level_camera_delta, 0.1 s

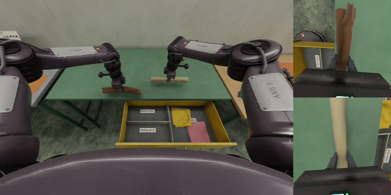R 162 538 527, 0 99 16, 0 16 -99, 28. L -182 546 430, 0 100 0, 3 0 100, 27. Base. Head 0 56. Camera 1494, 0 83 55, 100 0 0

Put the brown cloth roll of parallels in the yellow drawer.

R500498499500500500490 L500497499500500500490 B493498500
